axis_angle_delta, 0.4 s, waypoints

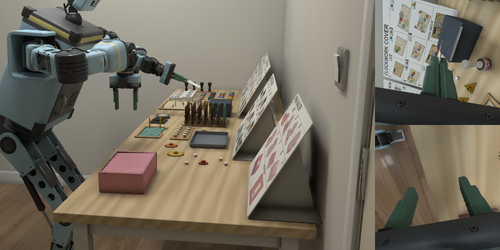R 381 -199 173, 0 -1 -100, 100 0 0, 61. L 505 462 180, 93 2 -36, -36 -1 -93, 0. Base. Camera 872 -1881 533, -14 96 -24, 99 15 0

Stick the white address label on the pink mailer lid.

right position: 0.0 0.0 0.0
left position: -0.1 -0.1 0.2; rotation: -0.19 -0.96 -0.21 0.8; gripper: 0.0
base: 0.0 0.0 0.0
